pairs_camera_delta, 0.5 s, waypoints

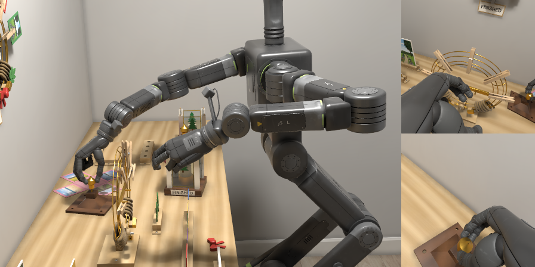R -344 144 1674, 6 99 10, -96 9 -26, 20, tips 15 28 124, 23 62 125, 6 63 125, -10 43 56, -22 42 51. L -82 70 1382, -38 48 79, 84 -19 52, 49, tips 15 -15 124, 24 -79 125, 6 -79 125, -10 -40 66, -22 -39 59. Base. Camera 752, -2 -95 -32

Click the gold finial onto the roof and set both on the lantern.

R: position x=+0 y=+8 z=+3 grip=-14 thumb thumb_x=+1 thumb_y=+16 thumb_z=-4 index index_x=-1 index_y=-8 index_z=-3 middle middle_x=+0 middle_y=-8 middle_z=-2 ring ring_x=+0 ring_y=+0 ring_z=+0 little little_x=+0 little_y=+0 little_z=+0 | L: position x=+0 y=+0 z=+0 rotation rx=+0.0 ry=+0.0 rz=+0.1 grip=-1 thumb thumb_x=+0 thumb_y=+0 thumb_z=+0 index index_x=+0 index_y=+0 index_z=+0 middle middle_x=+0 middle_y=+0 middle_z=+0 ring ring_x=+0 ring_y=+0 ring_z=+0 little little_x=+0 little_y=+0 little_z=+0 | base forward=+1 left=+0 turn_left=+0.0
